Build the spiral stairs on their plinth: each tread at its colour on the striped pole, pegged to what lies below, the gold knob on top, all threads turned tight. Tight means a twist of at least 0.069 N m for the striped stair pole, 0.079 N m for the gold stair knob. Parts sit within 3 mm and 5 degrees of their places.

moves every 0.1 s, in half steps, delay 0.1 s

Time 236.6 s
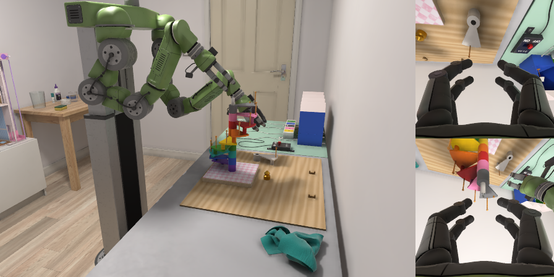C518 R518538534570571499501501600044t518470647i518530646m482529646r482470647e433558534 L561584575562577482530498595044t518530646i518470647m482470647r482529646e466577618

R505522582500536500500 L545408567498528496500
R510536587500538500500 L530412579498526496500
R515550584500536500500 L512418588498522496500
R520560575500532500500 L496426596498520496500e528470533
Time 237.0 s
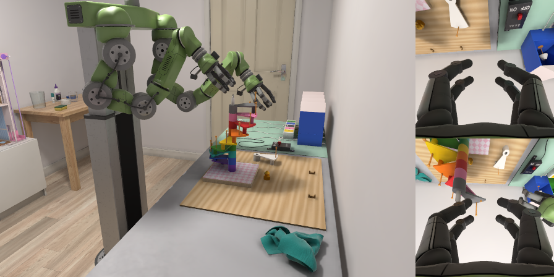C518 R521546551567572480528501596044t518470647i518530646m482529646r482470647e435560542 L568565591559575469548499588044t518530646i518470647m482470647r482529646e475570622

R522568563500528500500 L481438597499518498500
R527574554502524499500 L469448596499514498500
R533584548502522499500 L461460597498512501500
R537594547502522499500 L456470600498512501500
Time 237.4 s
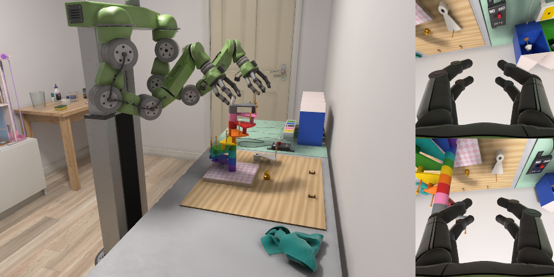C518 R527562563561572467547501588044t518470647i518530646m482529646r482470647e438564548 L562554612556574461558499581044t518530646i518470647m482470647r482529646e475564630

R540600545502522499500 L453486604498512501500
R542602539500520500500 L453502604499512498500
R545604531500520500500 L458524604497512499500
R546606526502520499500 L463546601498512501500
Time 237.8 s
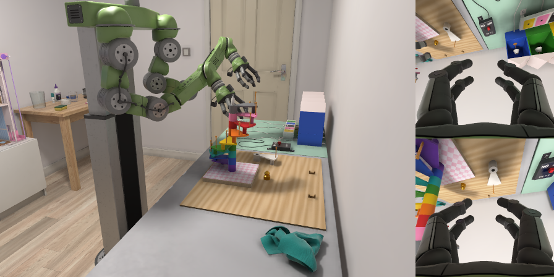C518 R536584572555571457561501579044t518470647i518530646m482529646r482470647e445566555 L553554635553572455566499576044t518530646i518470647m482470647r482529646e470560637

R547608519502522499500 L476568590498514501500
R546604508502524499500 L488584575497514499500
R542586495503522501500 L495586558497510499500
R531564487503520501500 L501584547500508500500
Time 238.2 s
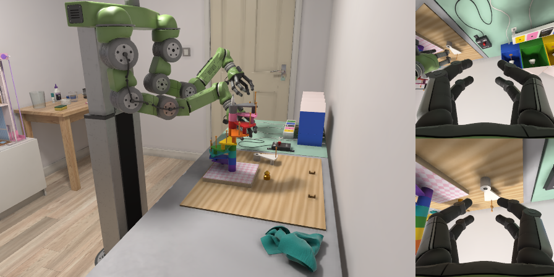C518 R546606574546571447574501567044t518470647i518530646m482529646r482470647e455566561 L550570653548571449573500569044t518530646i518470647m482470647r482529646e468565642

R515534486504512498500 L504588540500506500500
Re507522501 L506590539500504500500
R496498496502500499500 L505580533
R497498499 L504562525502500499500
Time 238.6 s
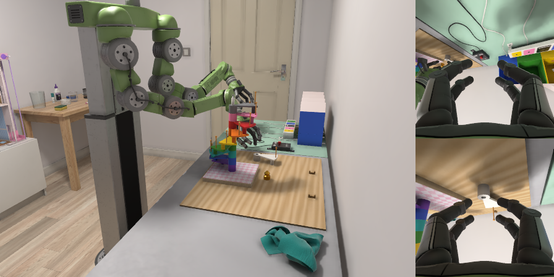C518 R549611573544572446578500563044t518470647i518530646m482529646r482470647e458566562 L552589661546571446575501566044t518530646i518470647m482470647r482529646e470572646

L502534513
hold
hold
R496498497 L496496497500500500500
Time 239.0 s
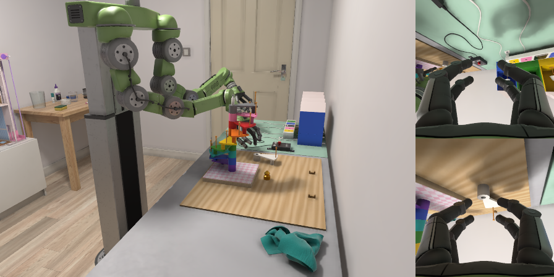C518 R549611573544572446578500563044t518470647i518530646m482529646r482470647e458566562 L552594663546571447575500566044t518530646i518470647m482470647r482529646e470574646

hold
L497498499
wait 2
L498498496
hold
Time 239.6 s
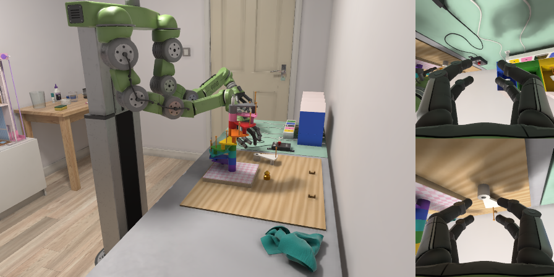C518 R549611573544572446578500563044t518470647i518530646m482529646r482470647e458566562 L552594663546571447575500566044t518530646i518470647m482470647r482529646e470574646

R496498497 L496498497
Re504516503
Re505514502
R499498498500500500500
